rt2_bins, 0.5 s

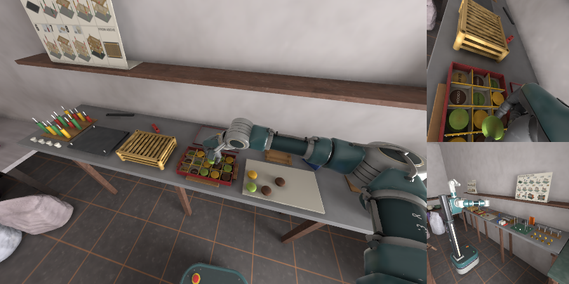R 497 71 64, -1 -1 -100, 59 80 -1, 18, tips 15 24 124, 15 69 125, 7 45 66, -10 41 58, -21 41 53. Base. Head 9 46. Camera 134 9 542, 69 10 -72, 15 -99 0

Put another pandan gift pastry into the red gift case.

0 134 178 119 127 128 136 248 128 128 128 128 128 128 128 128 128 128 128 128 128 128 128 128 128 128 128 128
